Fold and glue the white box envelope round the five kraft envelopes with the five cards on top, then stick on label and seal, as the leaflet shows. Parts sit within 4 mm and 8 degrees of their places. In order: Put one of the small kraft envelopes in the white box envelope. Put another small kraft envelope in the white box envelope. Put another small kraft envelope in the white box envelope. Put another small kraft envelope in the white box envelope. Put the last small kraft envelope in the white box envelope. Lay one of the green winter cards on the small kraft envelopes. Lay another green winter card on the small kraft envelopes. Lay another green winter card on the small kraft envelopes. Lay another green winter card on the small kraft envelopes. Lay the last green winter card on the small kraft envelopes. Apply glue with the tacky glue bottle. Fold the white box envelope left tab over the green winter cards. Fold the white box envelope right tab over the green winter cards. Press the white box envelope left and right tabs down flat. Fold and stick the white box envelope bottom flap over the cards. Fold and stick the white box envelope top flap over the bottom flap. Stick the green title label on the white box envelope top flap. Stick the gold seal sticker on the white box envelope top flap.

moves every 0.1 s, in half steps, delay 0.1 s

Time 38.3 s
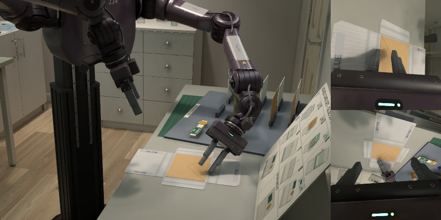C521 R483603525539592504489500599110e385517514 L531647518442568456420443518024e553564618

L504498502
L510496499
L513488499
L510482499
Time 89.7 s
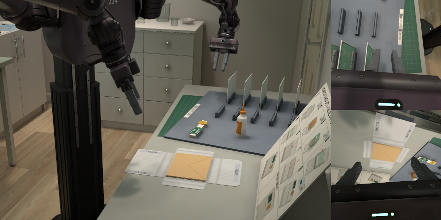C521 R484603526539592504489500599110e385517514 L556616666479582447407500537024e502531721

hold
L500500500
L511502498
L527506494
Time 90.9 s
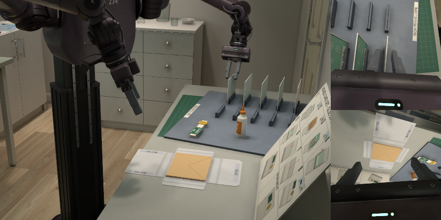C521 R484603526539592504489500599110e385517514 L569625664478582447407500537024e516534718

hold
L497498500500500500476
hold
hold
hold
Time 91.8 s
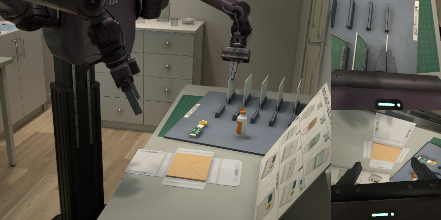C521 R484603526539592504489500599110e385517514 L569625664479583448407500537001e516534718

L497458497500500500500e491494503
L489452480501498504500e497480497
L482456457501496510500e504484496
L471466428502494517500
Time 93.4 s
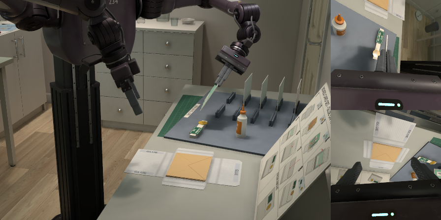C521 R484603525539592504489500599110e385517514 L546612599447571453416449519001e545546697

L464514400501498504500
L464516400500498503500
L464516400500498503500
L465516401
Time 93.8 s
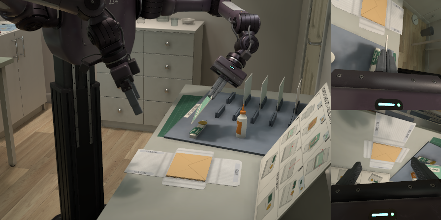C521 R484603525539592504489500599110e385517514 L538616577444569454418445517001e555552681

L465516401500498500500
L465516401e519518403
L465516401500500500500e511518400
L467514403e504522398
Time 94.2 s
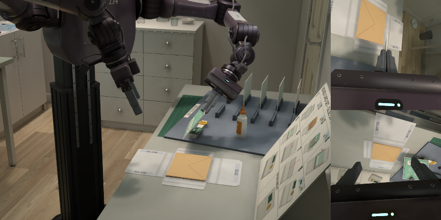C521 R484603525539592504489500599110e385517514 L531620555443568454419443516001e560558661

L467516403e495522401
L467516403e488518399
L468514410e482514405
L474512428
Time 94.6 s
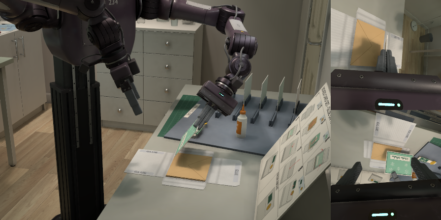C521 R484603525539592504489500599110e385517514 L524624533443568455419443516001e560562639

L482508448
L490502474
hold
hold
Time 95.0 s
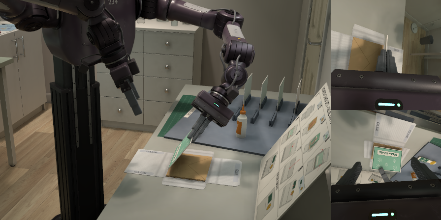C521 R483603525539592504489500599110e385517514 L520626520443568455419443516001e556564627

hold
hold
L501500501
hold
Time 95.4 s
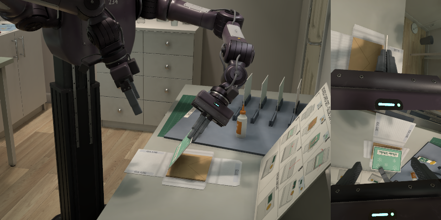C521 R483603525539592504489500599110e385517514 L520626520443568454419444516001e557564627

L500500503
hold
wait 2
L499506501
L499512501
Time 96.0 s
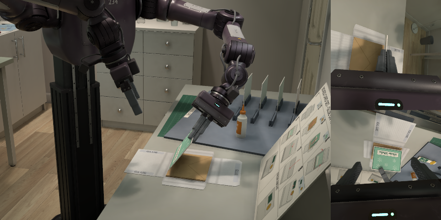C521 R483603525539592504489500599110e385517514 L520626521443568454419444516001e557564627

L499514501
L499512501500500500523
L499508501
hold
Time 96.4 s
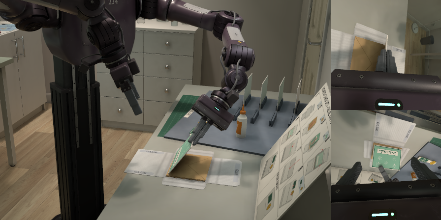C521 R483603525539592504489500599110e385517514 L520629520443568454419444516001e556565627

hold
hold
hold
L501498501
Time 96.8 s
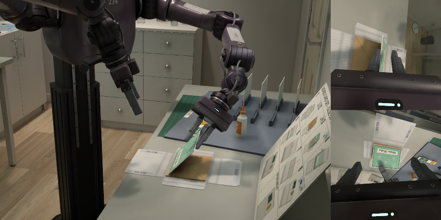C521 R483603525539592504489500599110e385517514 L520630520443568454419444516024e556565627

L513508499
L524518497
L528526495
L530532494
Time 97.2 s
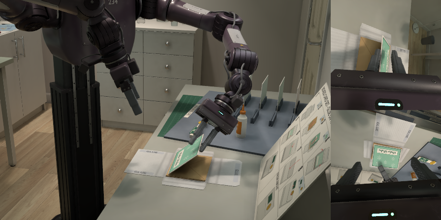C521 R483603525539592504489500599110e385517514 L524632519443568454419444516024e556565626

L526536495
L521534497
L513530499
L508526500
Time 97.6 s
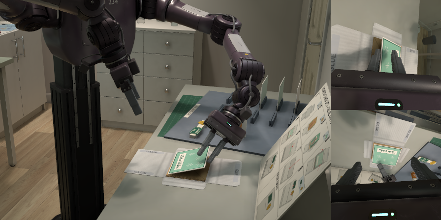C521 R483603525539592504489500599110e385517514 L530640518443568454419443516024e554567622

L504526502
L503524503
L497514503
L493502501
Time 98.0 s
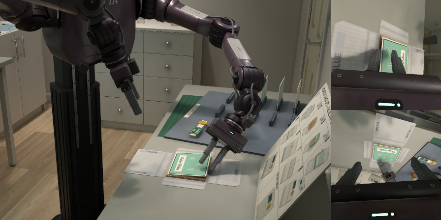C521 R483603525539592504489500599110e385517514 L531646518443568454419443516024e552569620

L494498503
hold
L506496500
L511494498
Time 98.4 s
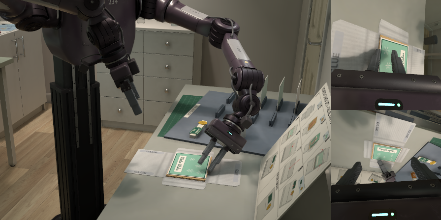C521 R483603525539592504489500599110e385517514 L530646518443568454419444516024e552570620

L513488499
L510484499
L504486502
hold
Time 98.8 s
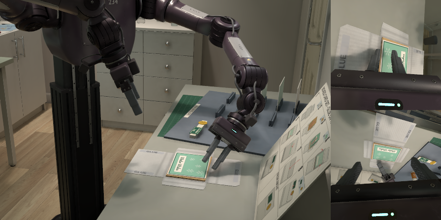C521 R483603525539592504489500599110e385517514 L533644517443568454419444516024e552568619

hold
hold
L501478507499500499500
L502456517497500497500
L512448546495502491500
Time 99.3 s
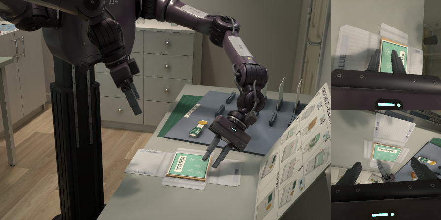C521 R483603525539592504489500599110e385517514 L533642518443569454419444516024e553567620

L521454579495504486500
L526458596494504481500
L527462600491506481500
L527464600494506481500
